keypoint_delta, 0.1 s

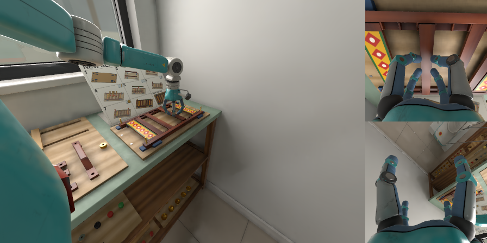R 291 -63 144, 0 100 0, -74 0 67, 126, tips 0 -73 123, 72 0 123, 0 72 123, -72 0 123. L -45 285 541, -2 100 0, 8 0 -100, 29, tips 0 21 122, 21 0 122, 0 -21 123, -22 0 123. Base. Head 42 32. Camera 331, 0 53 85, 100 0 0

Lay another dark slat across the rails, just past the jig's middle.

R500500500500500500500500500 L501504500498500516500500486t500494497i490500496m500514494r513500494 B500500500
